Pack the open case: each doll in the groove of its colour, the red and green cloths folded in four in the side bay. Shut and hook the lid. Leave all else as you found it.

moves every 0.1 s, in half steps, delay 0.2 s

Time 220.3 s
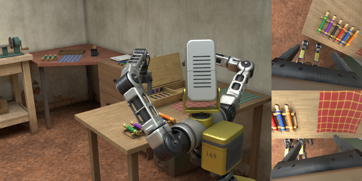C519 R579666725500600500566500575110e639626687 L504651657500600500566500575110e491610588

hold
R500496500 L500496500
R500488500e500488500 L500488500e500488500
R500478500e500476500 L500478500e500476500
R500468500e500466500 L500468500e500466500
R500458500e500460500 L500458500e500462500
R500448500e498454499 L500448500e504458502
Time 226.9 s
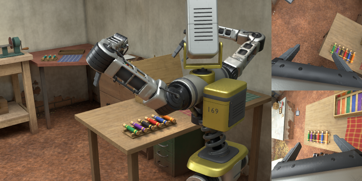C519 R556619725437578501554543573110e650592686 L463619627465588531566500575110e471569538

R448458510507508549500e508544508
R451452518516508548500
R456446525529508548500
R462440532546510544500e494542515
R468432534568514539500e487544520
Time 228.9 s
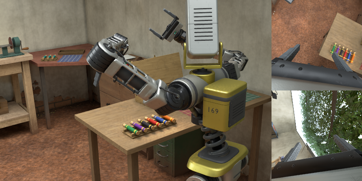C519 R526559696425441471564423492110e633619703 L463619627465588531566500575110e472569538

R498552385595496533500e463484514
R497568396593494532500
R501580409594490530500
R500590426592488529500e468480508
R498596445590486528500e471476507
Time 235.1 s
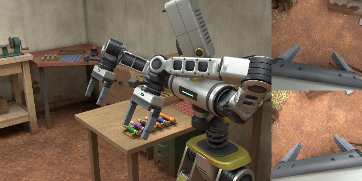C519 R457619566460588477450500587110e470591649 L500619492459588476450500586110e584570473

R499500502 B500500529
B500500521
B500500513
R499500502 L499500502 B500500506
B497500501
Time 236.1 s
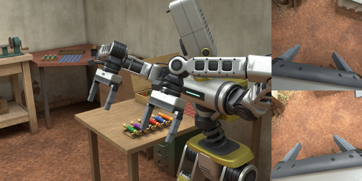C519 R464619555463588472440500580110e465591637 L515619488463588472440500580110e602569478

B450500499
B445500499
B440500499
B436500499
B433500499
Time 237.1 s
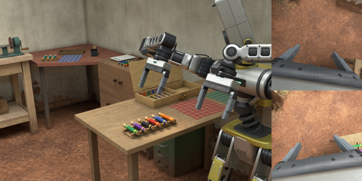C519 R515619595462588472440500580110e515591675 L566619526462588472440500580110e651569514

B438500498
B443500499
B449500499
B455500499
B461500499
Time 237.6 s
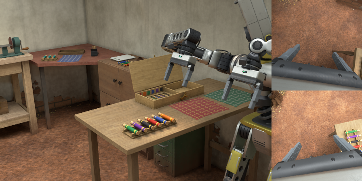C519 R543619615462588472441500581110e543591696 L593619547462588472441500580110e679569535

B468500500
B477500500
B486500500
B494500499
B499500496
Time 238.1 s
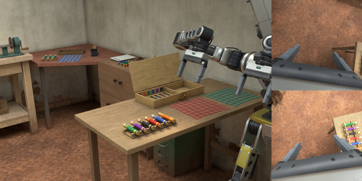C519 R557619626462588472441500581110e559591708 L607619558462588472441500581110e694569546

B500500489
B499500480
L499500502 B497500470
R499500502 B497501462
R499500502 B497501454
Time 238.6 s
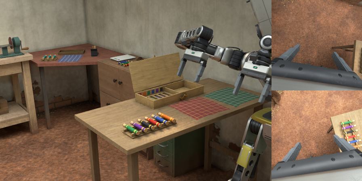C519 R556619632461588474445500583110e563591712 L603619561461588474444500583110e692569547

R499500502 B496500447
L499500502 B496500441
B496500435
B496500430
R500500500 L498500499 B495500426
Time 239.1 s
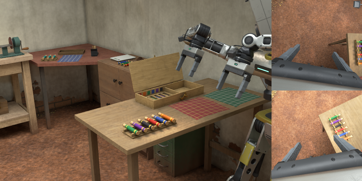C519 R555619656457588482462500592110e576591733 L587619578457588482462500592110e673569546

L499498502500502500500 B495500423
B495501420
B495501419
B495500419
B495500420
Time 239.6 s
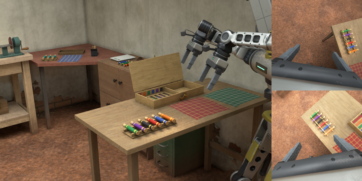C519 R562619691453588495490500600110e604591758 L570619607454588495491500600110e643569552

L500500500 B495500421
B496501424
B496501427
B496500432
B496500437
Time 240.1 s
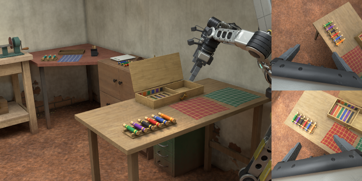C519 R577619721454588508517500598110e639591775 L562619637454588508518500598110e615569566

B496500444
B497500450
B498500458
R498500499 B498500466
L499500497 B498500474
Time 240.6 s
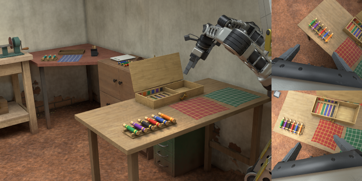C519 R598619743457588519541500591110e669591781 L563619666457588519542500591110e598569583

B499500483
R499500497 L499500497502498501500 B500500492
hold
L500500500500500500500
hold
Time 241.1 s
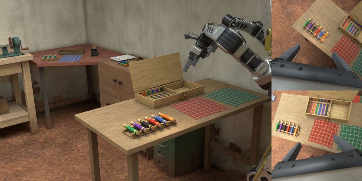C519 R604619749459588522547500588110e680591781 L564619674458588522547500588110e592570590

L500500500
hold
hold
hold
B501500498
B507500490
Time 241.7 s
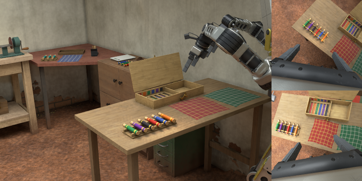C519 R604619748459588522547500588110e680591781 L564619674459588522547500588110e592570590

B518500477
R498502504 B530499463
L496502505 B539498450
L498502505 B546497440
B552497433
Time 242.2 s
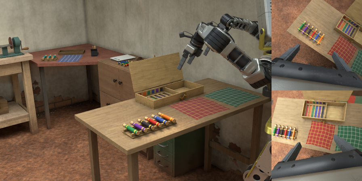C519 R604619759461588526555500584110e682591784 L558619688460588526555500584110e582570599

R501500503 L501500503 B555497429
B556496427
B554496429
B550497434
B544498442
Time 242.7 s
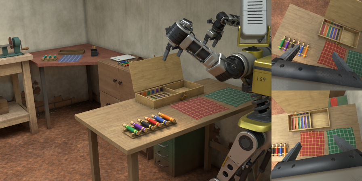C519 R610619793469588535575500567110e691591797 L546619737469588535575500567110e547569643

B536498453
R501500498 B527499466
B516500480
R500498496 L500498496 B505500492
R498498495 L498498495
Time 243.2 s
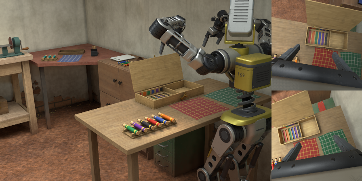C519 R619619816475588540585500552110e700591805 L546619772476588540585500552110e528569683

L500498496
hold
hold
hold
hold
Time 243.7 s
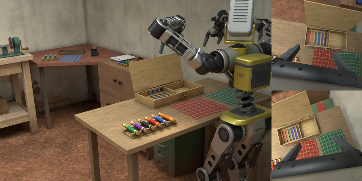C519 R619619816476588540586500551110e701591805 L546619772476588540586500551110e527570685

R506510496496506498490 L498520484496500498490
R512520492493514497471 L495542467493498495470
R516532488489524495500 L492564448490498493500
R521540483485530495480 L489580434486498492480
R523542482483532495500 L489588430484496491500
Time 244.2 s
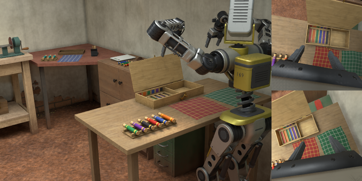C519 R621622815480590538589501545081e701591805 L545625768477590537585500552080e526572684

R525542483483532495484 L490588428482496490483
R525544483483532495500 L490588428483498488500e467574460
R523544482483532495495 L490588428485498489495e468588458
R521542481482532496500 L488588427484496491500e476588455
R522544479480532500500 L490588428484496491500e487582451
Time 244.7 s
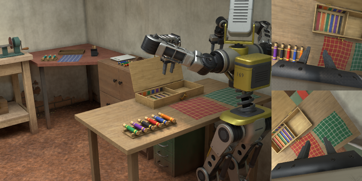C519 R627634810495596527599501516040e700594806 L543649748486596523584499554038e517587673

R521542481482532501500 L490586428484498491500e497576446
R521542481482532501500 L490586428485498489500e506570441
R521542481481532503500 L490588428485496489500e512560442
R520542480481530503500 L489586430484496491500e514546447
R516534483486526503500 L491576441486498492500
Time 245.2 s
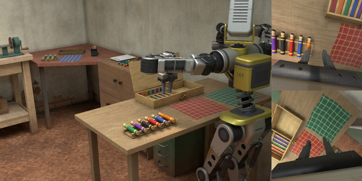C519 R633646805500599511599501485040e704599807 L540673728495599509582499557038e515609659

R512526488488520501500 L493564456490498493500
R508514492494510499500 L496542474
R503506497498504499500 L499522493
L500508500
hold
